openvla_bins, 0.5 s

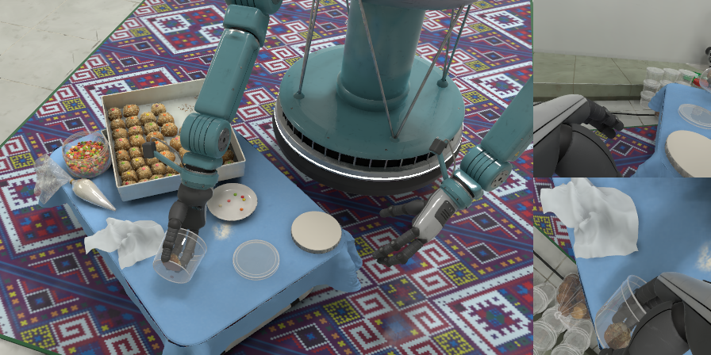R -165 140 935, -29 87 -40, 8 44 89, 31, tips 16 24 124, 21 69 125, 4 70 125. L 222 107 1034, -74 32 59, 24 -69 68, 92, tips 15 7 124, 21 -100 125, 4 -100 125. Camera 851, 2 -70 -72

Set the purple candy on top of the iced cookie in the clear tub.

127 132 132 126 131 132 42 128 128 128 128 128 128 128 128 128 128 128 128 128 128 128 244 128 128 128 128 128 128 128 128 128
